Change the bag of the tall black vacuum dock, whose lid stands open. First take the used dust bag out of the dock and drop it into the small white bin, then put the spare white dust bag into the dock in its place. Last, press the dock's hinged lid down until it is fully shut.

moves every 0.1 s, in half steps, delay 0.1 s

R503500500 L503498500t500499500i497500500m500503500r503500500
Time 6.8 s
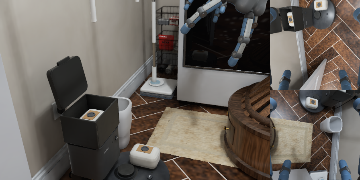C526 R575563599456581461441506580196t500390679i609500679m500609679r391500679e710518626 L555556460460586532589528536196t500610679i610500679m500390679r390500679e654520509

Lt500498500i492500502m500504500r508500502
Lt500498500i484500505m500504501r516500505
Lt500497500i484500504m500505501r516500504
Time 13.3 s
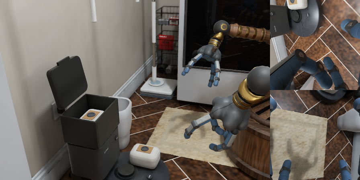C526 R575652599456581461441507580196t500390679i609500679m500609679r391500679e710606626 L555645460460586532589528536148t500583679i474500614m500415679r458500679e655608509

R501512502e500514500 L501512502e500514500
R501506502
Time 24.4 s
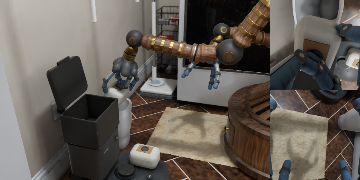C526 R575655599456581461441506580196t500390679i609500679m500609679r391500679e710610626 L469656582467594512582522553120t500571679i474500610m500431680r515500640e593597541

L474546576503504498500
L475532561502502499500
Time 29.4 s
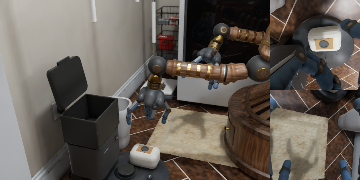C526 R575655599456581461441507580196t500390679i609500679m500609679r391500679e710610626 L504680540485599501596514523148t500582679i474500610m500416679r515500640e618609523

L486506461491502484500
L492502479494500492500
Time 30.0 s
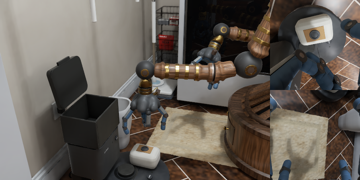C526 R575655599456581461441506580196t500390679i609500679m500609679r391500679e710610626 L502682530497600494598504519148t500582679i474500610m500416679r515500640e607606525

L498534497
L497554492500502500500
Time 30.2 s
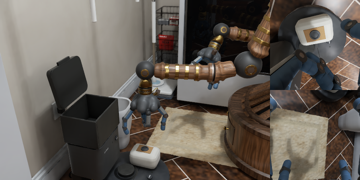C526 R575655599456581461441506580196t500390679i609500679m500609679r391500679e710610626 L502683530497600494598504519148t500582679i474500610m500416679r515500640e607606525

L496570491
L497578492
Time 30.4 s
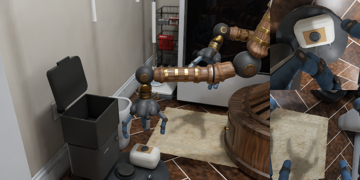C526 R575655599456581461441507580196t500390679i609500679m500609679r391500679e710610626 L501689529498600494598503519148t500582679i474500610m500416679r515500640e606606525

L495576494498500501500
L496566495
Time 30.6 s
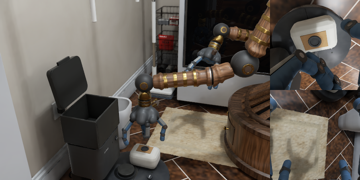C526 R575655599456581461441506580196t500390679i609500679m500609679r391500679e710610626 L501698528498600494598503518148t500582679i474500610m500416679r515500640e603605525

L500552500
L501538502
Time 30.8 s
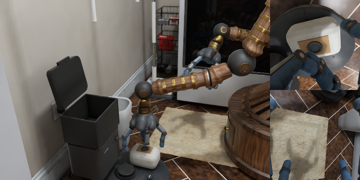C526 R575655599456581461441506580196t500390679i609500679m500609679r391500679e710610626 L500706527498600493598503518148t500582679i474500610m500416679r515500640e600604525

L500528500
L500512500
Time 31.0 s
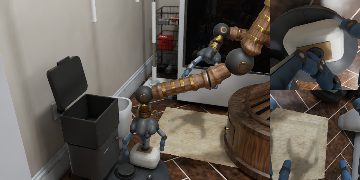C526 R575655599456581461441506580196t500390679i609500679m500609679r391500679e710610626 L501711527498600493598503518148t500582679i474500610m500416679r515500640e599603525

L500502500
hold
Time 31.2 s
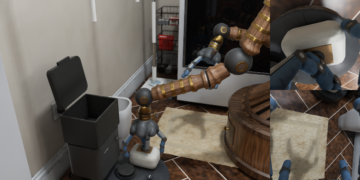C526 R575655599456581461441506580196t500390679i609500679m500609679r391500679e710610626 L500713527498600493598503518148t500583679i474500610m500416679r515500640e598602525

hold
Lt500482500m500512501
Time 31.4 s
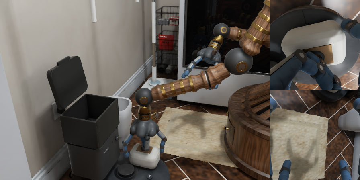C526 R575655599456581461441506580196t500390679i609500679m500609679r391500679e710610626 L500713527498600493598504518148t500583679i474500610m500416679r515500640e598602525

hold
Lm500512500
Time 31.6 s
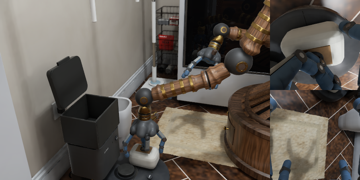C526 R575655599456581461441507580196t500390679i609500679m500609679r391500679e710610626 L500713527498600493598504518136t500574680i474500610m500420679r515500640e598602525

Lm500512500
Lm500512500
Lm500512500
